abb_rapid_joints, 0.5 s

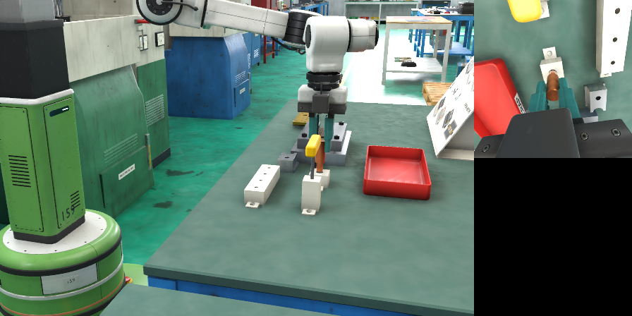R joints -24 78 87 92 -78 -93 21, 777 -201 89, 0 0 -100, -100 -2 0, 19. Torso joints 394. Base. Camera 911 -1237 398, -28 91 -31, 96 29 -1
MoveAbsJ [-24.0,78.2,87.0,92.4,-78.2,-93.4,20.9], vmax, fine, tool0;
g_MoveTo 19.0;
Set_torso [394.1];
Set_base [0.0,0.0,0.0];

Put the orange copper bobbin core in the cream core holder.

MoveAbsJ [-24.2,77.4,87.6,92.2,-77.5,-92.8,21.2], vmax, fine, tool0;
g_MoveTo 0.0;
